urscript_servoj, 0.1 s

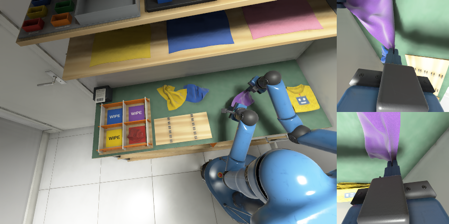R joints -23 23 100 -6 -106 -108, 574 -32 140, 31 3 -95, 74 61 26, 3. L joints -21 -7 135 -12 -95 -103, 455 122 148, 57 1 -82, -72 49 -50, 2. Torso joints 647. Base. Camera 112 444 1044, 39 6 -92, -11 -99 -11
servoj([-0.3947, 0.3963, 1.7509, -0.0976, -1.8435, -1.8833]) # right
rq_move(247) # right
servoj([-0.3683, -0.1271, 2.3561, -0.2147, -1.6526, -1.7906]) # left
rq_move(248) # left
set_torso([0.647])
set_base([0.000, 0.000, 0.0000])

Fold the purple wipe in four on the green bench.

servoj([-0.3918, 0.3566, 1.8833, -0.1384, -1.8639, -1.7929]) # right
rq_move(255) # right
servoj([-0.3787, -0.0830, 2.3871, -0.2303, -1.6876, -1.9268]) # left
rq_move(255) # left
set_base([0.000, 0.000, 0.0002])
